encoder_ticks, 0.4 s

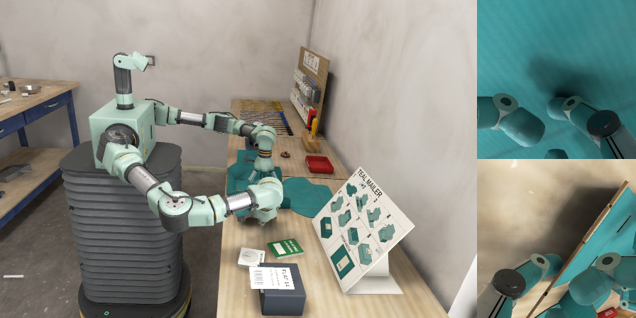R joints 72 49 -65 75 -102 100 82, 560 -255 45, 0 59 -81, 0 81 59, 11, tips 0 -2 148, 17 10 109, -17 9 109. L joints 82 10 -79 65 -136 112 107, 594 27 16, 1 -7 -100, 1 100 -7, 9, tips 0 0 145, 17 -9 108, -16 -9 108. Torso joints 254. Base. Camera 421 -1215 721, 4 91 -42, 100 -2 6
2863,2602,1308,2901,884,3182,2982,11,0,-2,148,17,10,109,-17,9,109,2978,2161,1151,2786,502,3317,3263,9,0,0,145,17,-9,108,-16,-9,108,254,0,0,2048

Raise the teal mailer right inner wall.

2924,2554,1317,2959,867,3204,3103,10,0,1,147,17,10,109,-16,9,109,2959,2155,1147,2774,498,3303,3264,22,0,18,154,16,-9,108,-16,-10,108,254,0,0,2048
